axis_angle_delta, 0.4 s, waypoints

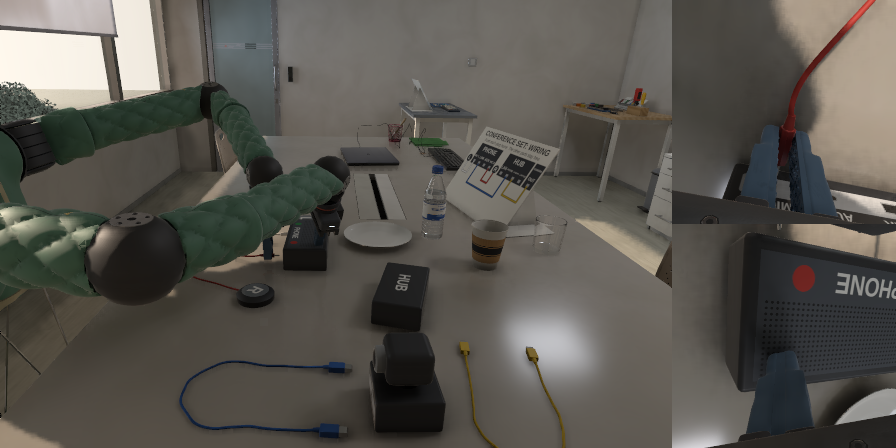R 823 172 75, -14 40 -90, -30 85 43, 0. L 694 181 33, 0 0 -100, 1 100 0, 10. Base. Camera 858 -871 516, 1 93 -36, 100 0 1

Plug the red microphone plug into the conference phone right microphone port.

right position: 0.0 0.0 -1.1; rotation: -0.98 0.05 -0.18 0.3
left position: 1.1 0.0 0.0; gripper: 0.0
base: 0.0 0.0 0.0
